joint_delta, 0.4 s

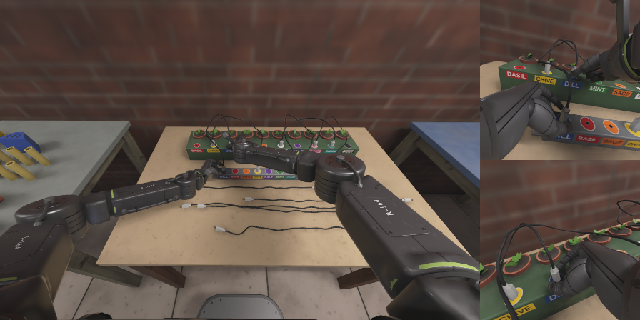R joints 73 7 -99 59 16 -45 147, 709 46 900, 46 60 -65, 80 -60 1, 15, tips 12 20 104, 13 59 106, 6 36 62, -8 34 54, -18 33 49. L joints 56 42 -89 94 -10 -30 147, 594 79 856, 31 -73 -60, -94 -34 -7, 14, tips 13 -20 104, 13 -58 106, 5 -36 61, -8 -34 55, -18 -33 49. Torso joints 738. Base. Camera 135 2 1408, 68 0 -73, 1 -100 0

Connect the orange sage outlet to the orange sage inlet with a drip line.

R583595477660596471427500t500500500i500500500m500500500r500500501l500500501 L584574441601587472459501t500501500i500501500m500500501r500500500l500500501 B500500500
